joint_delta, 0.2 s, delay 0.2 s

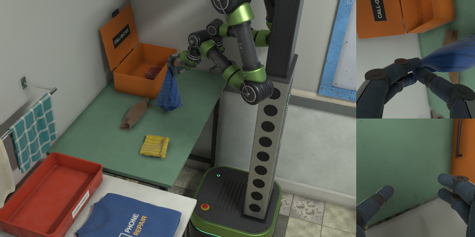R joints 11 -31 121 -2 -102 -11, 302 -255 132, 47 0 -88, 88 1 47, 60, tips 0 -39 145, 12 38 147, -12 38 147. L joints -28 -33 144 -6 -94 5, 364 102 316, 80 -27 -54, -48 25 -84, 0, tips 0 5 142, 12 0 145, -12 -4 144. Torso joints 799. Base. Camera -290 1824 1401, 27 -75 -60, -94 -34 1

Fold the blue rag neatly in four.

R500500500500500500499t500500500i500500500m500500500 L564477496475537334500t500487493i500513492m500508496
